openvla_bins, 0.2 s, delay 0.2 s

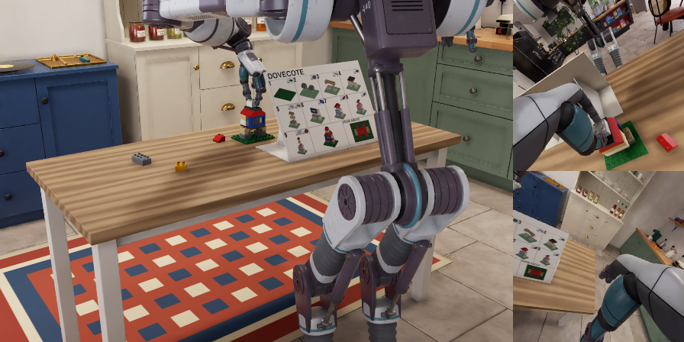R 650 -407 1767, 0 93 36, -26 -35 90, 119, tips 21 -14 152, 30 130 154, 6 130 155. L -12 -254 1944, 1 94 34, -65 -25 72, 12, tips 22 -36 153, 23 -82 154, 9 -56 79. Base. Camera 594, 0 -94 -35

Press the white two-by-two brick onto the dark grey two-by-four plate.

128 128 128 128 128 128 255 128 128 128 128 128 128 128 128 128 129 128 128 129 128 130 0 128 128 128 128 128 128 128 128 128 128 128 128
